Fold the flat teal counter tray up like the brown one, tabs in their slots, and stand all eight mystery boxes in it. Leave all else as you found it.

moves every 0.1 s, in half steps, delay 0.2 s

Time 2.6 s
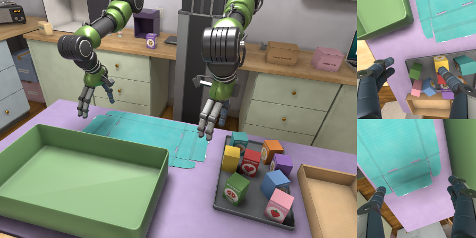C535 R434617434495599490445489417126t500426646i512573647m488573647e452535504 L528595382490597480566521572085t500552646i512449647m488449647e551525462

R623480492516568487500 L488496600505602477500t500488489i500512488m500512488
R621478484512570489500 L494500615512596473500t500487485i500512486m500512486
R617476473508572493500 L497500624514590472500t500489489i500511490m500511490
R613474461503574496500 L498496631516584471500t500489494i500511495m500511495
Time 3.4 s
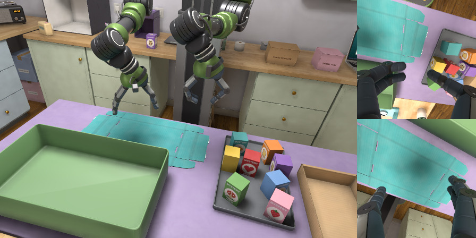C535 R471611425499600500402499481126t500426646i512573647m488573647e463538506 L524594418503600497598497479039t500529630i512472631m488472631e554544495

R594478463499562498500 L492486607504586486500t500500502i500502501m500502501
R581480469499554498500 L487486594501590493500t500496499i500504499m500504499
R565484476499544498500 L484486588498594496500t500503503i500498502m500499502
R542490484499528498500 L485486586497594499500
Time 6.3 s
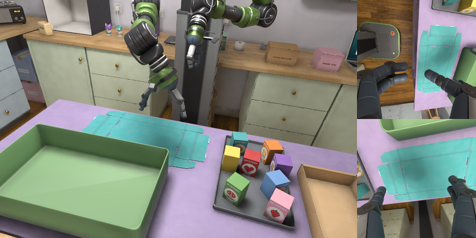C535 R489606417499600500404499527126t500426646i512573647m488573647e462538508 L514587466495599486473486405029t500524630i512477630m488477630e587546539

B504457513
B503470509
L516500500501500502500 B501487505
hold
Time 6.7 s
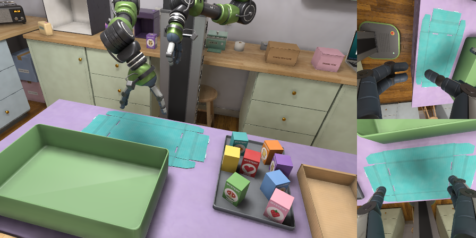C535 R473606419501600500403501524126t500426646i512573647m488573647e448538508 L495587470497599486477486404029t500524630i512477630m488477630e572546544

hold
hold
hold
hold
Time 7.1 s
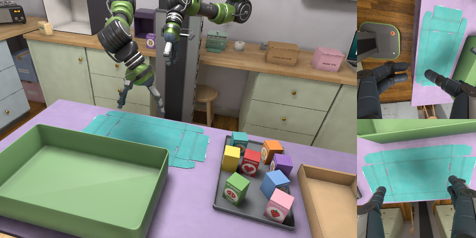C535 R474606419500600500403500522126t500426646i512573647m488573647e446538508 L496587470496599486478486404029t500524630i512477630m488477630e570546546

hold
hold
hold
hold
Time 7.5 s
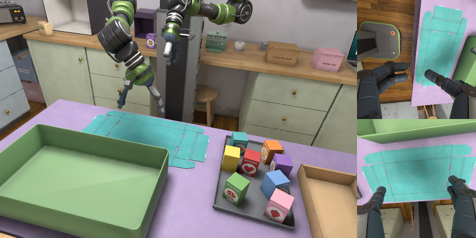C535 R472606420500600500403500523126t500426646i512573647m488573647e445538508 L494587470497599486477486404029t500524630i512477630m488477630e569546545

hold
hold
hold
hold
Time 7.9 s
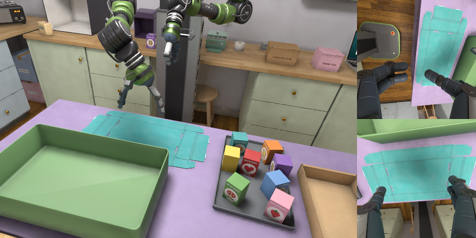C535 R473606419500600500403500523126t500426646i512573647m488573647e445538508 L495587470497599486478486404029t500524630i512477630m488477630e569546545

R499502503 L499502503
R499512503e499512498 L499512503e500514500
R501528502e499530498 L501530502e500530500
R501546502e501544497 L501548502e500546500
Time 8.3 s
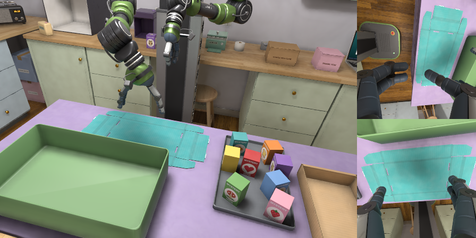C535 R472606419500600500403500523126t500426646i512573647m488573647e445538508 L495587470497599486478486404029t500524630i512477630m488477630e569546545

R501562502e500552496 L501562502e500554500
R499564503e501554497 L499564503e500556500
R499560503e501554497 L499560503e500556500
R499556503e499554498 L499556503e500556500
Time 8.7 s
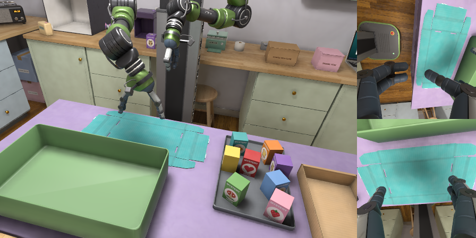C535 R473614419500600500403500523126t500426646i512573647m488573647e445546508 L495595470497599486478486404029t500524630i512477630m488477630e570554546

R499554503e499554498 L499554503e497556499
R499554503e499554498 L499554503e497556499
R499552503e499554498 L499552503e497556499
R501546502e500554500 L499546503e497556499
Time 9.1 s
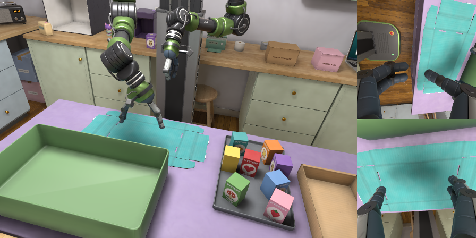C535 R473623420500600500403500523126t500426646i512573647m488573647e445555508 L495604470497599486478486404029t500524630i512477630m488477630e570563546

R501532502e500550500 L499534503e497550499
hold
R499506503
hold
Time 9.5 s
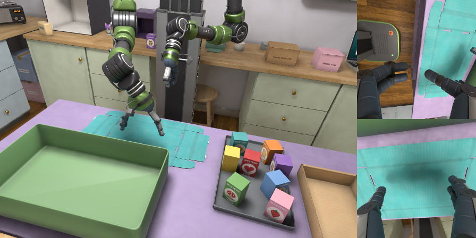C535 R473631420500600500403500523126t500426646i512573647m488573647e445563508 L495612470497599486477486404029t500524630i512477630m488477630e569571545

hold
hold
R496522502 L500500500
R494544501
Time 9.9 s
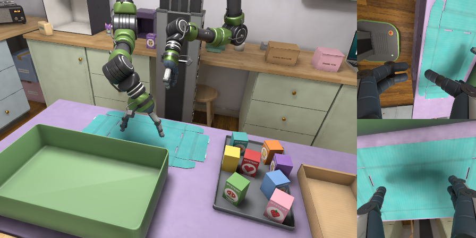C535 R473631420500600500403500523126t500426646i512573647m488573647e445564509 L495612470497599486477486404029t500524630i512477630m488477630e569571545

R494558501500502500500
R496560502
R498552501
R498540501
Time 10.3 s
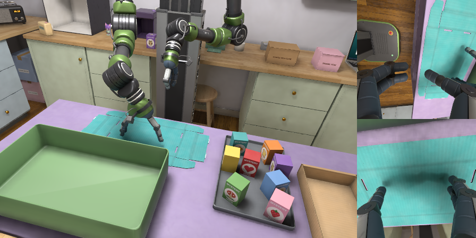C535 R472639420500600500403500523126t500426646i512573647m488573647e445563507 L495612470497599486478486404029t500524630i512477630m488477630e569571545

R499526503
R498518508
R494518522
R487518539
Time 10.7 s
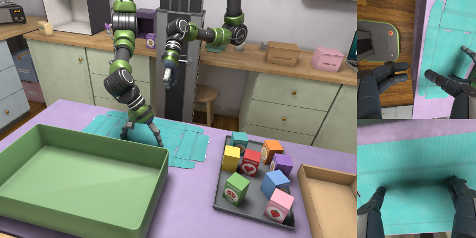C535 R472642419500600500403500524126t500426646i512574646m488574646e445561505 L495612470497599486478486404029t500524630i512477630m488477630e569571545

R481518558
R478518573
R479518578
R481518574m500498501
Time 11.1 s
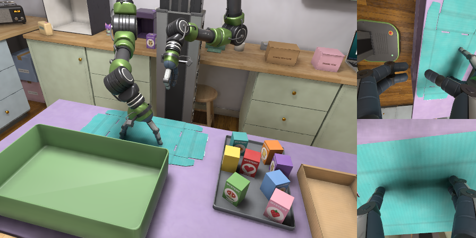C535 R470642424499600499403499523126t500425645i512574646m488574646e444566512 L495612470497599486478486404029t500524630i512477630m488477630e569571545

R487518555t500502501
Ri500498501
hold
R495518516t500503501
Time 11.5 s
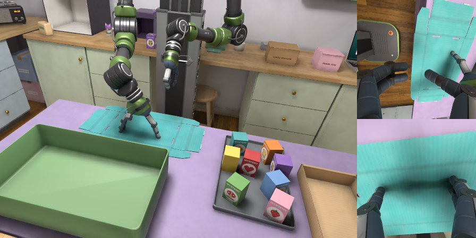C535 R468642432499600499403499523126t500424645i512574646m488574646e443569521 L495612470497599486478486404029t500524630i512477630m488477630e569571545

Rm500497501
hold
R496518518t500504502 L497502504
R499518523i500498501 L485516506
R500512530t500505502 L471536509
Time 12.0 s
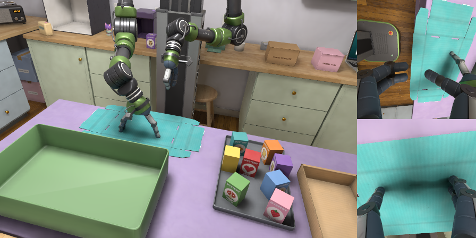C535 R468642432499600499403499523126t500424645i512573646m488574646e443569521 L495612470497599486478486404029t500524630i512477630m488477630e569571545

R500492525t500505502m500497502 L452558512
R498470508 L441576514
R492458464t500505502 L435584515
R485458422500498500500t500501500i500499500m500499500 L435584515
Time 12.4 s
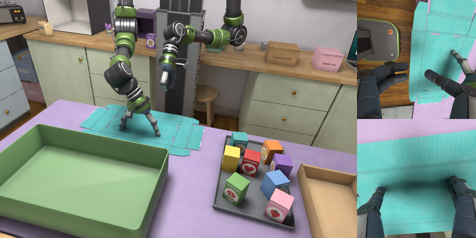C535 R468642435499600500403500523126t500426645i512574646m488573647e443570524 L490618471497599486478486404029t500524630i512477630m488477630e567573542

R482466405t500498499i500501499m500501499 L444574514
R483478411500498500500t500497499m500502499 L455558513
R488486440 L471536509
Ri500501500
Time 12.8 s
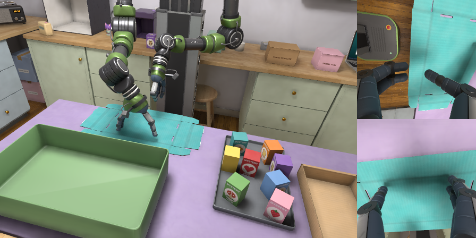C535 R466636424500600500403500523126t500428646i512572647m488571647e443565511 L480631473497599486478486404029t500524630i512477630m488477630e562574537

hold
hold
hold
hold
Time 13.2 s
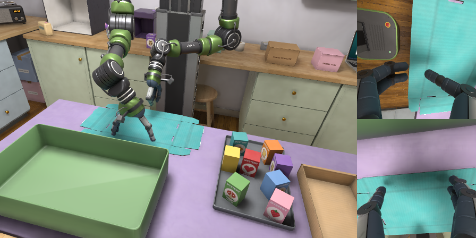C535 R465635418500600500403500522126t500426646i512573646m488573647e443563507 L477635474497599486478486404029t500524630i512477630m488477630e561574536

hold
hold
L501500502
R503500501 L501500502
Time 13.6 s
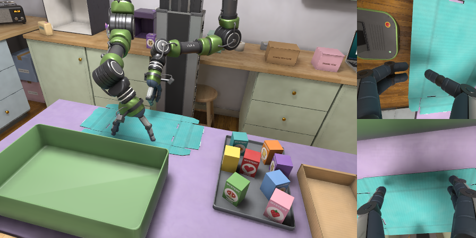C535 R465635418500600500403500522126t500426646i512573647m488573647e443563507 L477635474497599486478486404029t500524630i512477630m488477630e561574536

hold
L500500500
hold
hold
hold
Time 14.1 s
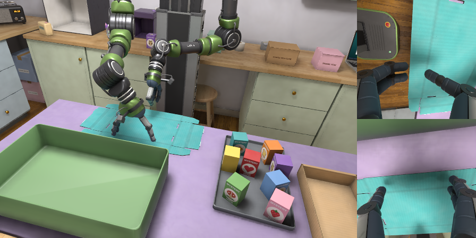C535 R465635418500600500403500522126t500426646i512573647m488573647e443562506 L477635474497599486478486404029t500524630i512477630m488477630e560574536

R497518506 L498514505500498500500
R493536508 L498528508
R493544508 L497526506
R496540505 L497516504
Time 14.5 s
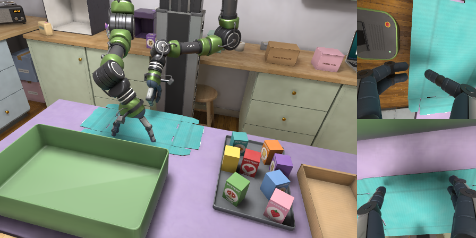C535 R465638418500600500403500522126t500426646i512573647m488573647e443562506 L477637474497599486478486403029t500524630i512477630m488477630e560574535

R497536504 L499506503
R499532503
R498526505
Ri500498501
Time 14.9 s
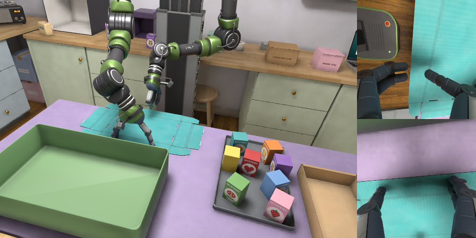C535 R464642418500600500403500523126t500426646i512574646m488574646e443561505 L477639474497599486478486403029t500524630i512477630m488477630e560574535

Rm500498501
hold
Ri500497501m500497501
hold
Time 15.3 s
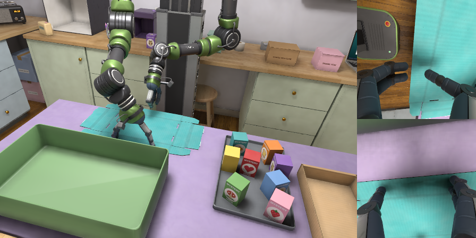C535 R464642418499600500403500523126t500426646i512575646m488575646e443561504 L477639475497599486478486403029t500524630i512477630m488477630e560574535

hold
Ri500496501m500497501
R498524505i500496502m500496502 L498500496
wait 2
Ri500495502
Rm500495502
hold
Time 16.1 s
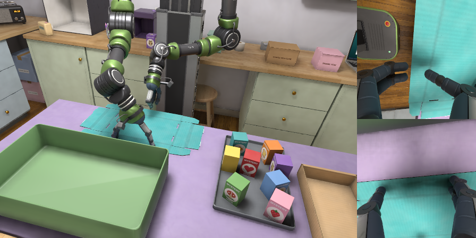C535 R464642418499600500403499523126t500426645i512574646m488574646e443561504 L477639474497599486478486403029t500524630i512477630m488477630e559574535

hold
Ri500494502 L499522494
Rm500495502 L499540489
Rm500494502 L499544485
L497534481
Ri500494502 L495520478
L496508475
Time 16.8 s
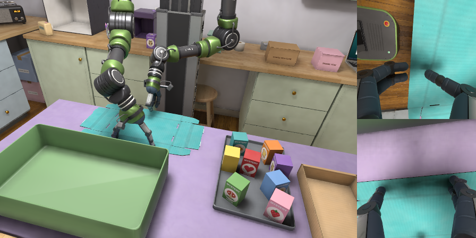C535 R464642418499600500403499523126t500425645i512574646m488574646e443561504 L477644473497599486478486403029t500524630i512477630m488477630e558575534

Ri500493503 L495498478502500499500
Rt500502501m500494503 L495490478504500500500i500503500
L496472480510500497500i500505499m500505499
L493452479516500496500i500507498m500507498
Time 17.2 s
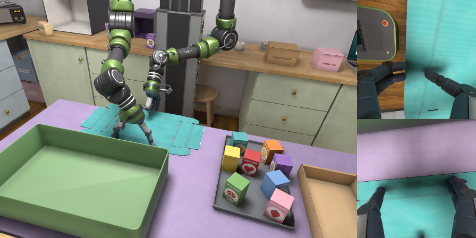C535 R464642418499600499403499523126t500425645i512574646m488574646e443561504 L476645471497599487478486403034t500524630i512473631m488473631e556575534

Rm500493502 L491428475522500495500i500509497m500509497
L490412469528500494500i500510497m500511497
L488402461535500493500i500512496m500512496
L487398450537500493500i500513496m500514496
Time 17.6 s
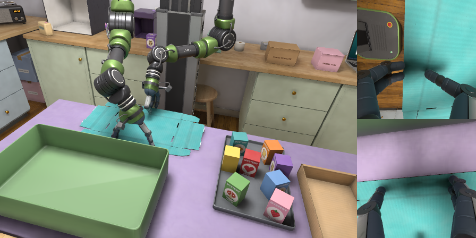C535 R464642418499600499403499523126t500425645i512573647m488574647e443561504 L476640469499600495478495403036t500524630i512471633m488470633e553575533

Rt500503501 L484398441539500492500i500514495m500515495
L482402430539500492500i500516494m500516494
L479408420538500491500i500517493m500517493
Ri500493502 L477416412538500491500i500517493m500518493
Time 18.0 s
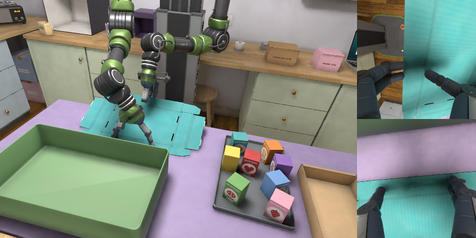C535 R464642418499600499403499522126t500425645i512573647m488573646e443561504 L475622463504598517479518404036t500524630i512471633m488470633e540575523

Rm500493503 L478426409536500492500i500518493m500519493
L479440416531500494500i500519493m500519493
Rt500503502 L485462435520500496500i500519493m500519493
Li500518493m500519493
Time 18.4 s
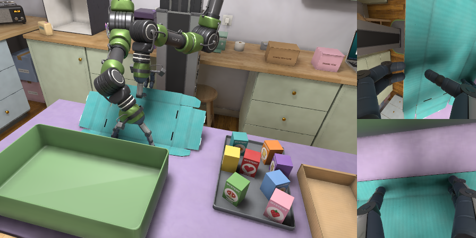C535 R464642417499600498403499523126t500425645i512573647m488574646e443561503 L472608452509592538480539410034t500524630i512473631m488473631e526570506

Rt500504502 Lm500517493
Li500515494m500516494
Rt500504501i500494502m500492503 Li500514495
Li500513496m500513496
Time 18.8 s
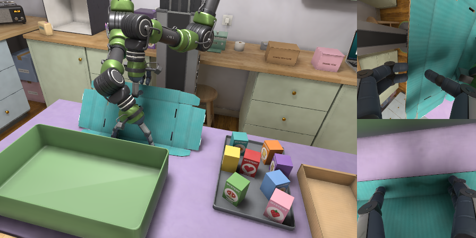C535 R464642417499600499403499523126t500425646i512573647m488573647e443561503 L471603447510589544480545413028t500524630i512479628m488479628e523567500

Li500512497m500512497
L500518496t500504500i500507499m500508498
L504534516489500501500t500509500i500501500m500502500
L510552543480500504500t500508500i500499501m500500501
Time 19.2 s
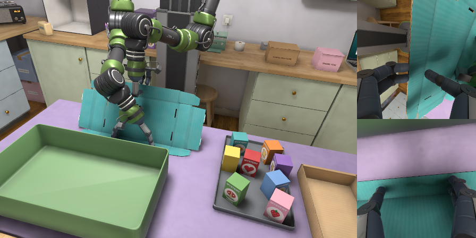C535 R464642417499600499403499523126t500426645i512573647m488574647e443561503 L471603447510589544480545413027t500524630i512479628m488479628e523567500

L516574567467500507500i500499500m500499500
Ri500494502 L519586581460500510500i500502500
Rt500504502 L519596581456500511500i500504499m500505499
L518598575454500511500i500505499m500506499
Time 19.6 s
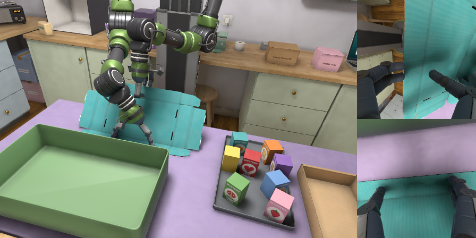C535 R464642417499600499403499523126t500426645i512573647m488574647e443561503 L472610454508594534479535409044t500532630i512470631m488470631e528571509

Rm500491503 L515590560456500511500m500506498
L511578549458500511500i500504498m500505498
Ri500495502 L508564536460500510500
Rt500505502 L506554528462500509500i500502499m500503499
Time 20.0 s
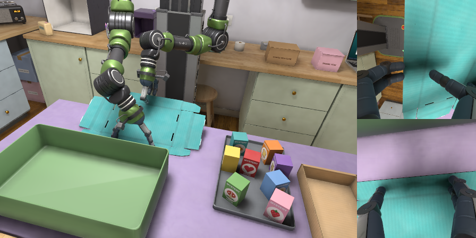C535 R464642417499600499403499523126t500425645i512573647m488573647e443561504 L475627466502600507478508403043t500532630i512472630m488471630e547575529

L511548521462500509500i500499501m500501500
L520548516464500508500i500496501m500499500
L533548507466502509500m500497501
Rm500490503 L545548498470502507500m500496501
